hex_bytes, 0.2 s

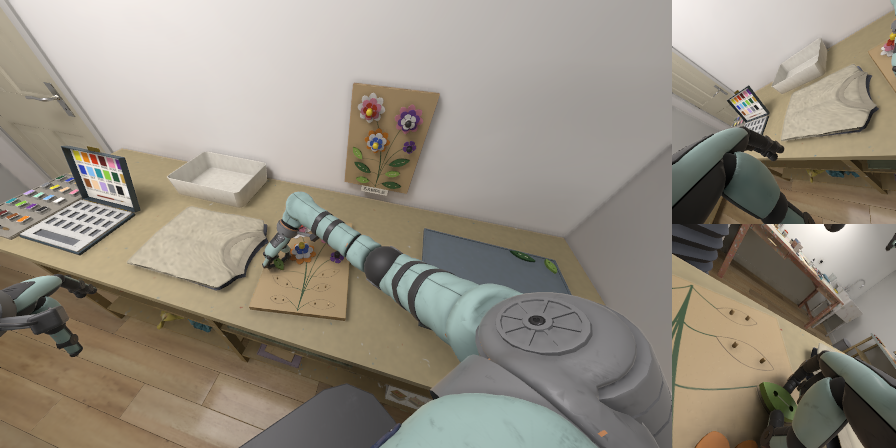R -151 584 405, 0 100 0, -79 0 -61, 12, tips 14 22 90, 15 56 91, 6 38 53. L -367 354 140, 0 100 0, 50 0 -87, 81, tips 13 10 103, 18 -89 104, 3 -90 105. Base. Head -30 40. Camera 606, 3 70 71, 100 -5 0

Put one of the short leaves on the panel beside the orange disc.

800806824800800800FFF8008008008037F17EF800800800800800800800800800000800800800800800800800800800800800800800800
